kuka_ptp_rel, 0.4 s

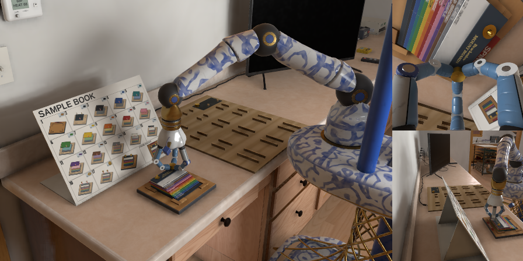R joints -37 56 21 70 -21 58 58, 442 440 806, 0 -1 -100, 100 6 0, 15, tips 0 -16 131, 14 8 132, -13 7 131. Torso joints 479. Base. Camera -312 1235 1492, 57 -69 -45, -77 -64 1

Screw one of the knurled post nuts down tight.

PTP_REL {A1 -5.39, A2 -1.41, A3 -9.87, A4 0.31, A5 9.59, A6 -1.30, A7 42.17}
GRIP(0.8)
